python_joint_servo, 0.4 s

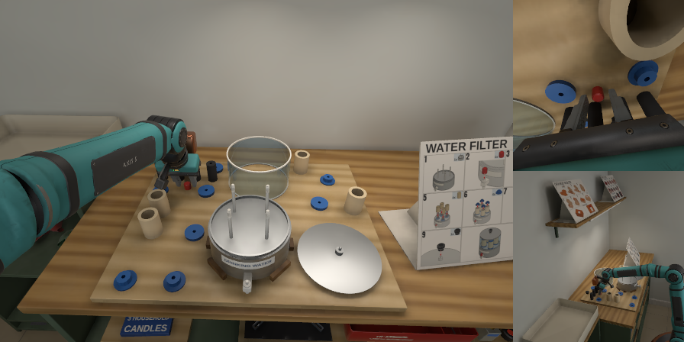R joints 23 6 102 3 53 -9, 729 -266 44, 33 -9 -94, 26 97 0, 38. Camera 65 -326 573, 77 -19 -61, -23 -97 1
arm.servo_j([0.393, 0.099, 1.775, 0.060, 0.920, -0.158])
arm.gripper.move(0.038)

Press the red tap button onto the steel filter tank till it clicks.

arm.servo_j([0.393, 0.101, 1.787, 0.061, 0.905, -0.159])
